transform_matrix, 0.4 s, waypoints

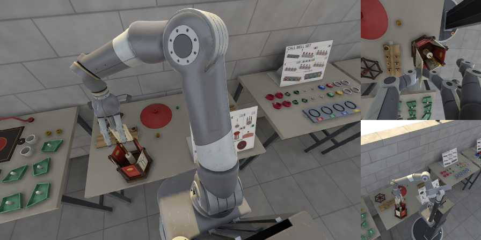R 465 288 1106, -15 2 -99, -98 8 15, 0, tips 0 -11 175, 30 95 176, 0 9 177, -30 95 176. Base. Camera 9 133 1681, 55 -19 -81, -33 -95 0
matrix: -0.085 -0.985 -0.151 0.465 -0.996 0.084 0.017 0.288 -0.004 0.152 -0.988 1.106; gripper: 0.000; thumb: 0.000 -0.011 0.175; index: 0.030 0.095 0.176; middle: 0.000 0.009 0.177; ring: -0.030 0.095 0.176
base: 0.000 0.000 0.000

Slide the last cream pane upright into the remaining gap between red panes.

matrix: -0.085 -0.985 -0.151 0.465 -0.996 0.083 0.017 0.287 -0.005 0.152 -0.988 1.014; thumb: 0.000 0.012 0.162; middle: 0.000 -0.028 0.155; ring: -0.030 0.096 0.176
